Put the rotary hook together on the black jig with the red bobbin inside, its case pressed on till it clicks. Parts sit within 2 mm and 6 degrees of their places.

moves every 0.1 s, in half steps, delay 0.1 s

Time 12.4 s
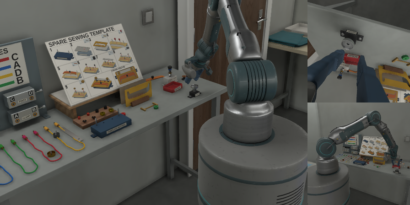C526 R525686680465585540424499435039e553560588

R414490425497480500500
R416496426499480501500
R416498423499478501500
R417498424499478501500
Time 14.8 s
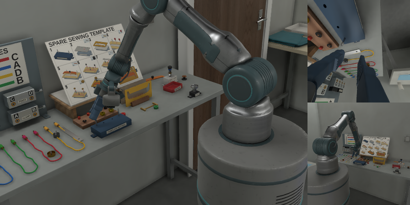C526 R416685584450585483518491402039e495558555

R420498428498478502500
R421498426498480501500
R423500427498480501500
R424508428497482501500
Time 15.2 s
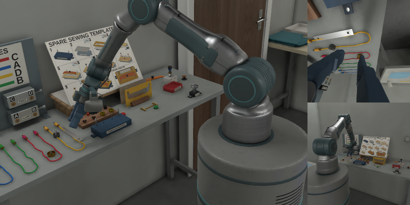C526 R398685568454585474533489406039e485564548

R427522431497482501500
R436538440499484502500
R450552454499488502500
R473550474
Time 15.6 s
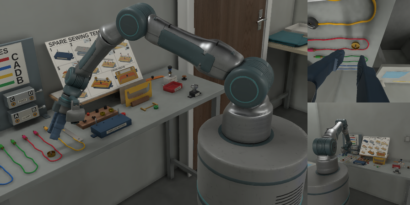C526 R383692555458585468545488411039e475578543

R490540488499498502500
R501518498
hold
hold
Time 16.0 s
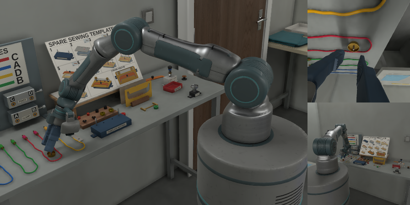C526 R380699552458584466547488412039e474583542

R503498499
hold
hold
hold
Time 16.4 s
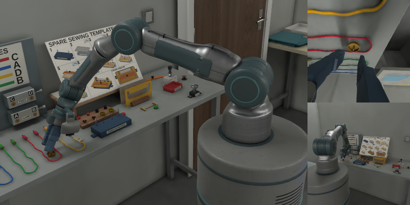C526 R380699552458584466546488412039e474584542

hold
hold
R504496500
R506496501
R508496502
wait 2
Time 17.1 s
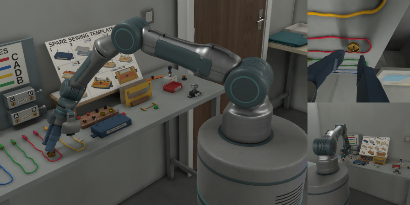C526 R381699553458584466546488412039e474583543

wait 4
R500512500
R497526501
R499530502
R500522500
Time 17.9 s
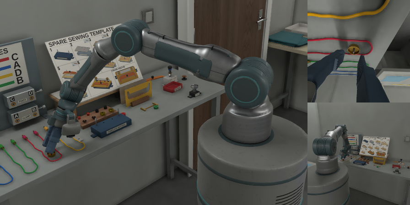C526 R380703553458584466546488412039e473588543

R504512500
hold
hold
R503496499499500502486
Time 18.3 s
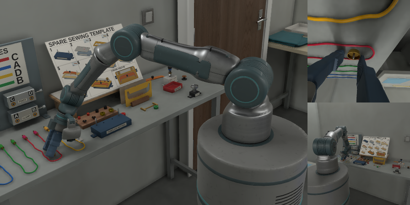C526 R380706553458584466546488412039e472589543

hold
hold
hold
hold
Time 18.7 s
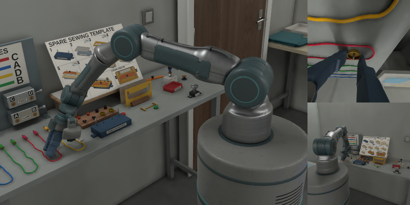C526 R380706553458584466547488412032e473589544

hold
R504496497500500500490
hold
R503496499
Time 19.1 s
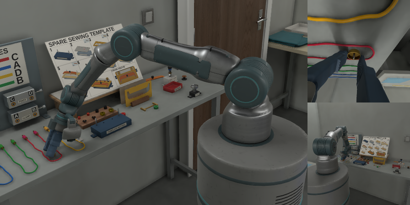C526 R380706553458584466547488412032e473589544

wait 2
R503484499
R504468500
R511446505502502501500
R521434515500504500500
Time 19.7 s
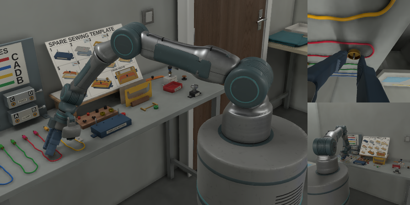C526 R380702553458584466546488412032e474584543

R540428531501510498500
R560436549501514498500
R575452563500518500500
R582472569498520499500
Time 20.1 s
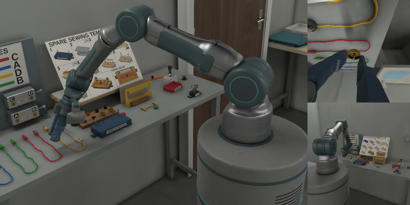C526 R390688562455584471538489408032e482568547

R582486572501522498500
R582494571501522498500
R584496572501524498500
R586496572500524498500
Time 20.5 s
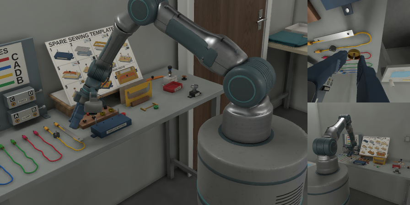C526 R407686577451584478523488403032e492560554

R586496571500524498500
R585496571500526498500
R585498573502526498500
R585496572502526500500
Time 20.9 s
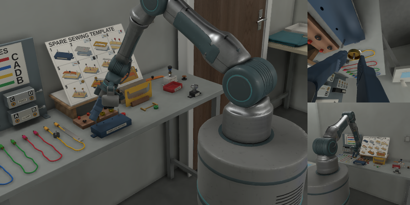C526 R425686593448585488504488401032e502556561

R584496572500528500500
R584498572500528498500
R584498572500528498500
R584496572502528500500
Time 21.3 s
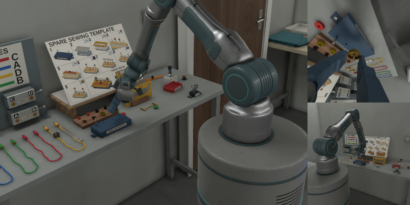C526 R442686609447585498483488402032e512553567

R585496572502530500500
R586496572500530500500
R585498571500528500500
R584498572502528499500
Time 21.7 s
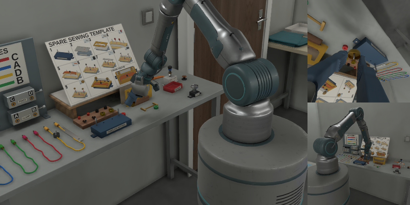C526 R461685625448585510463488408032e523552573

R585498571502528499500
R584496571500528500500
R583496570500528500500
R582498570502528499500
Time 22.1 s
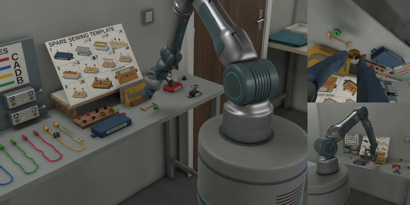C526 R479685642451585520445487418032e532552578

R584498570502528499500
R584496571502528499500
R584494572501526499500
R584496569500524500500
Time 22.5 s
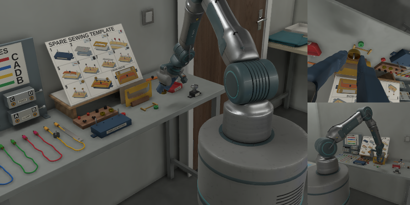C526 R497685657456585530429488431032e542555583

R583498570501524501500
R582498571503524500500
R583496570503524500500
R583498570503522499500
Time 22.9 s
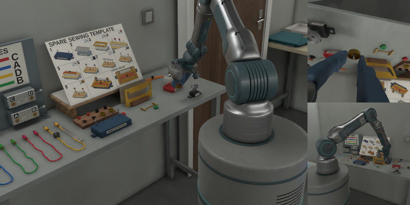C526 R515685673462584537418487444032e551559587

R579502566502520501500
R572510560500518500500
R552514543501514498500
R531516524503508499500
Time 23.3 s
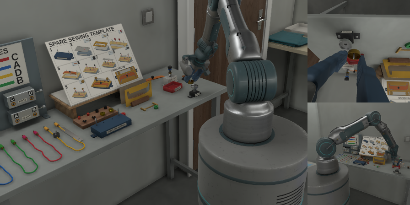C526 R532687688467584542411487456032e557567592

R512510508503504499500
hold
R500496496
hold
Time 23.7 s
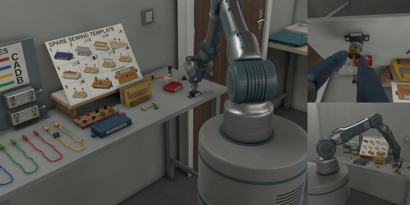C526 R534689690468584544410488458032e558568593

hold
hold
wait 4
R496498494
hold
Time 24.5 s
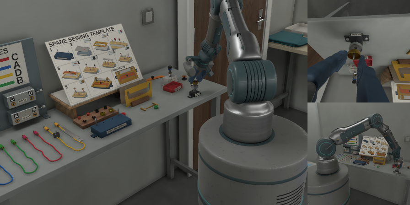C526 R534689690468584544410488458032e558568593

hold
R499496497
hold
hold
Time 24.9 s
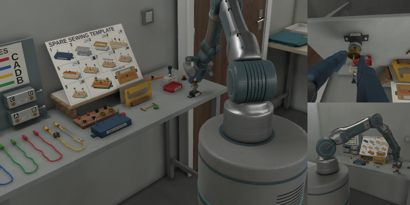C526 R534689690468584544410488458032e558568593

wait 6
R500504496499500502500
R499512493
R501514494
R500512496502500501500
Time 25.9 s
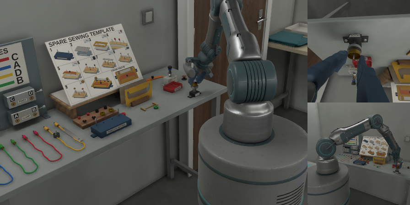C526 R534692689467584543410487458032e558570593

hold
hold
hold
R500498496500500500510
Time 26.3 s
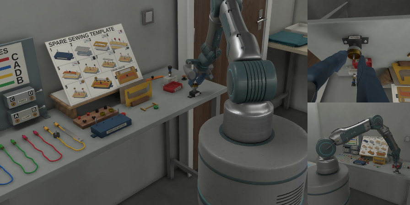C526 R534693689467584544410487458032e558571594

R500498496500500500508
hold
hold
hold
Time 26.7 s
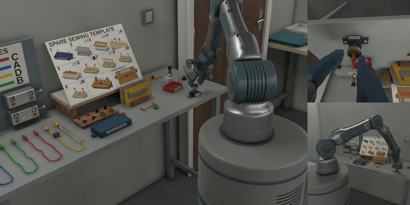C526 R534693689467584544410487458040e558571594

R497496497
hold
hold
hold
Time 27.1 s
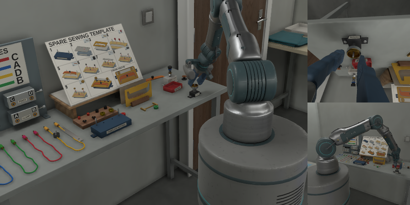C526 R534693689467584544410487458040e558571594

R500484496
R498472495500500500488
R490460487500498500500
R478460475500494500500
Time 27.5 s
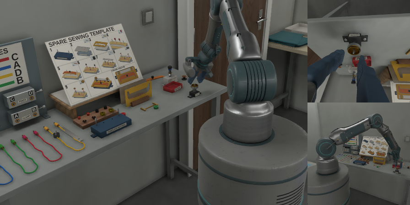C526 R533688688467584544410486458027e558567592

R458464453501486498500
R439476432499478497500
R426490420498474499500
R423500417498472499500
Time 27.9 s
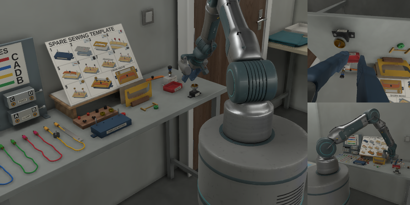C526 R521683676462584539417488446028e553558587

R419504418498468499500
R418506422498466499500
R414506428497466500500
R411504432499464501500
